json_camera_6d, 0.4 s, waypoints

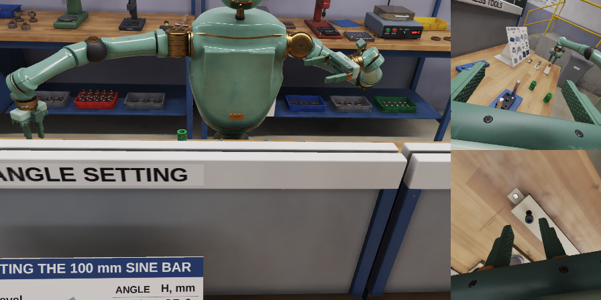R -664 -43 1393, -5 84 54, 44 -46 77, 37. L 302 -258 1295, -92 24 -31, -39 -61 69, 110. Base. Camera 806, 4 -85 -53
{"right": {"position": [-0.664, -0.043, 1.393], "rotation": [-0.898, -0.274, 0.343, 0.436, -0.464, 0.771], "gripper": 0.037}, "left": {"position": [0.302, -0.258, 1.295], "rotation": [0.027, -0.759, -0.651, -0.394, -0.606, 0.691], "gripper": 0.110}, "base": [0.000, 0.000, 0.000]}

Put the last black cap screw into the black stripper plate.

{"right": {"position": [-0.664, -0.025, 1.411], "rotation": [-0.899, -0.267, 0.347, 0.436, -0.463, 0.772], "gripper": 0.037}, "left": {"position": [0.302, -0.258, 1.295], "rotation": [0.027, -0.759, -0.650, -0.394, -0.606, 0.691], "gripper": 0.110}, "base": [0.000, 0.000, 0.000]}
